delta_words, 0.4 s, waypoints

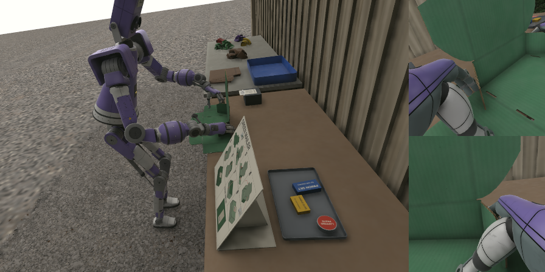R 16 730 1204, 30 69 66, 95 -23 -20, 96, tips 25 -13 123, 21 98 126, 4 106 125, -13 107 122. L -22 705 1482, -1 90 -43, -88 20 44, 70, tips 15 -4 125, 21 -89 125, 4 -90 125, -12 -90 122. Base. Camera 1532, -7 53 84, 99 13 0

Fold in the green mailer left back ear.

R left 3 down 14 away 1 tipnear 2 ccw 1 tipright 2 close 11t470506498i501496501m501500500r500500500 L left 1 down 2 near 71 tipnear 1 ccw 12 tipright 8 open 1t500500500i501500500m500500500r500500500 B500500500
